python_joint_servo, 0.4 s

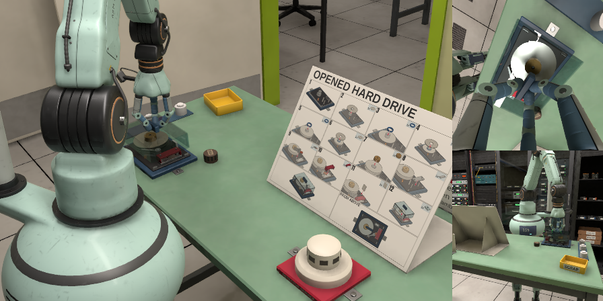R joints -24 26 122 4 31 42, 356 179 94, -7 5 -100, 93 -37 -8, 7, tips 0 -16 146, 7 7 144, -7 7 143. Torso joints 316. Base. Camera -576 -669 748, 71 48 -51, 53 -85 -6
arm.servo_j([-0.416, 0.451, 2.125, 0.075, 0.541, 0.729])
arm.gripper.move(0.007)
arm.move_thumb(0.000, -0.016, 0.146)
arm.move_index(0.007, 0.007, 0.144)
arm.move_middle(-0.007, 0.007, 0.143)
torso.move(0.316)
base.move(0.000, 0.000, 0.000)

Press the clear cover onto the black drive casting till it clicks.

arm.servo_j([-0.415, 0.481, 2.127, 0.080, 0.508, 0.722])
arm.gripper.move(0.000)
arm.move_thumb(0.000, -0.003, 0.141)
arm.move_index(-0.002, -0.002, 0.138)
arm.move_middle(0.000, -0.001, 0.137)
